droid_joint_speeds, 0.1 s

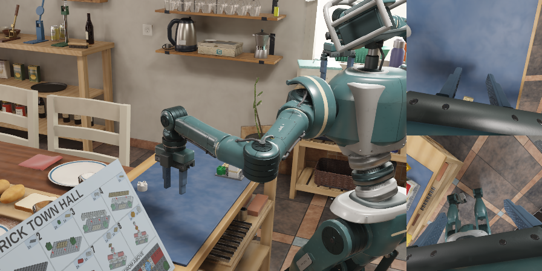R joints 131 43 -94 116 -52 98 -104, 323 -142 317, 0 0 -100, 0 -100 0, 110. L joints 105 130 -98 114 -97 97 -81, 157 576 90, 0 -1 -100, -91 -41 0, 48. Torso joints 380. Base. Camera -1013 1104 722, 83 -44 -35, -46 -89 2

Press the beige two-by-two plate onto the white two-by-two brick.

[-0.01, 0.01, 0.00, 0.02, -0.01, -0.02, 0.01, 0.00, 0.04, 0.00, -0.03, -0.97, -0.13, -0.14, -1.17, 0.57, 0.007, 0.000, 0.000, 0.00]
